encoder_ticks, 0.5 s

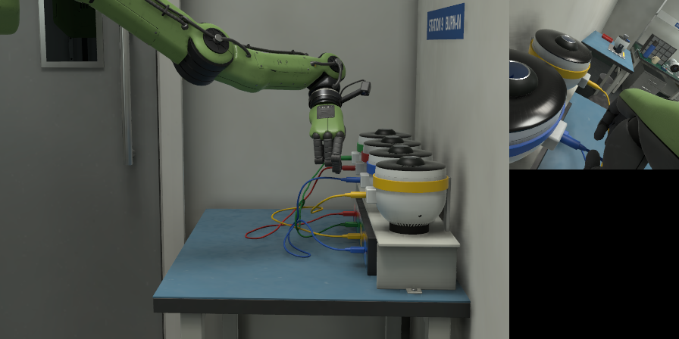R joints 33 40 46 -111 132, 383 -592 156, -2 -10 -99, -95 -31 5, 7, tips 17 31 106, 18 63 108, 6 43 74, -10 40 66. Torso joints 846. Base. Camera -1046 -1112 406, 89 43 -16, 44 -90 -1
2423,2499,2568,783,3548,7,17,31,106,18,63,108,6,43,74,-10,40,66,846,0,0,2048

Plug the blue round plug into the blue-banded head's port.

2378,2498,2676,746,3563,7,17,31,106,17,63,107,6,44,74,-10,40,66,846,0,0,2048
